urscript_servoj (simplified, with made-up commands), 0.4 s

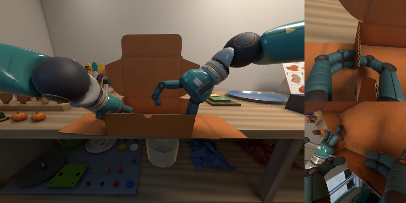R joints 75 60 -68 103 -67 44 -43, 467 -30 963, 4 74 -67, -2 -67 -74, 42, tips 0 -30 129, 12 29 130, -12 29 131. L joints 77 55 -81 117 -159 68 6, 554 119 918, 78 -11 -62, -8 -99 8, 0, tips 0 9 127, 12 -7 129, -12 -7 129. Torso joints 478. Base. Head 0 17. Camera 200 0 1078, 96 0 -29, 0 -100 0
right: servoj([1.3176, 1.0385, -1.1877, 1.7960, -1.1722, 0.7686, -0.7429])
right: rq_move(169)
right: set_thumb([0.000, -0.030, 0.129])
right: set_index([0.012, 0.029, 0.130])
right: set_middle([-0.012, 0.029, 0.131])
left: servoj([1.3391, 0.9591, -1.4186, 2.0412, -2.7743, 1.1791, 0.0968])
left: rq_move(255)
left: set_thumb([0.000, 0.009, 0.127])
left: set_index([0.012, -0.007, 0.129])
left: set_middle([-0.012, -0.007, 0.129])
set_torso([0.478])
set_base([0.000, 0.000, 0.0000])
set_head([-0.0016, 0.2998])

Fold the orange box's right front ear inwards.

right: servoj([1.3190, 1.0330, -1.1918, 1.7977, -1.1609, 0.7681, -0.7350])
left: servoj([1.3150, 0.9446, -1.4317, 2.0284, -2.8242, 1.1807, 0.1169])
left: set_thumb([0.000, 0.002, 0.123])
left: set_index([0.012, 0.000, 0.126])
left: set_middle([-0.012, 0.000, 0.126])
set_base([0.000, 0.000, -0.0002])
set_head([0.0012, 0.3012])
